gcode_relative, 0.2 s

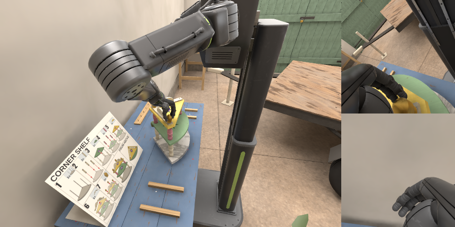R 421 -380 471, 14 52 -85, 96 -26 0, 30, tips 13 18 104, 17 61 105, 3 60 105, -10 61 102, -24 62 92. L 248 124 285, -1 0 -100, 44 90 0, 24, tips 13 -19 105, 20 -55 106, 5 -56 106, -9 -34 56, -18 -33 50. Base. Camera 87 742 729, 20 -81 -55, -98 -21 -4

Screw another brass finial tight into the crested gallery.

T1 G91 G1 X0.0 Y0.0 Z0.0 A0.0 B0.0 C0.0 S30.8
T2 G91 G1 X0.0 Y0.0 Z0.0 A0.0 B0.0 C0.0 S6.7
T2 M100 (thumb) 0.9 -8.7 -1.9
T2 M100 (index) -0.7 3.6 -1.2
T2 M100 (middle) 0.0 3.9 -1.4
T2 M100 (ring) 0.0 0.0 -3.1
T2 M100 (little) 0.8 0.0 -1.6
